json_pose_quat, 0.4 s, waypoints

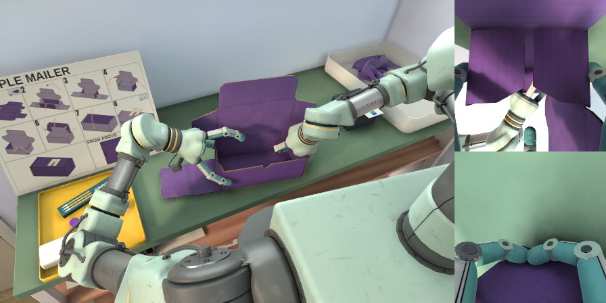R 502 -124 15, 49 -5 -87, -74 51 -44, 7, tips 0 -11 130, 7 1 127, -15 6 131. L 471 86 83, -2 -87 -50, 87 23 -44, 127, tips 0 76 147, 67 -40 145, -52 -30 147. Base. Camera -54 230 665, 67 -18 -73, -26 -97 0
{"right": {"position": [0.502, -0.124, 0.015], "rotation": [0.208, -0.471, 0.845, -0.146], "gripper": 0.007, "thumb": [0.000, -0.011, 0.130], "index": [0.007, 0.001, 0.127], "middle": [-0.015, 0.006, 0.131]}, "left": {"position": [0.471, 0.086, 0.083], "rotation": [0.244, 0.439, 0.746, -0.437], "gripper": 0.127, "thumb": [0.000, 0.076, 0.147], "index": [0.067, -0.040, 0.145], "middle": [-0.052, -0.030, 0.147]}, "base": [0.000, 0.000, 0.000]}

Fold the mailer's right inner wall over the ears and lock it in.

{"right": {"position": [0.502, -0.125, -0.005], "rotation": [0.205, -0.472, 0.845, -0.147], "gripper": 0.000, "thumb": [0.000, -0.009, 0.129], "index": [0.005, 0.003, 0.127], "middle": [-0.005, 0.003, 0.126]}, "left": {"position": [0.472, 0.086, 0.083], "rotation": [0.242, 0.441, 0.747, -0.435], "gripper": 0.112, "thumb": [0.000, 0.073, 0.147], "index": [0.063, -0.035, 0.147]}}
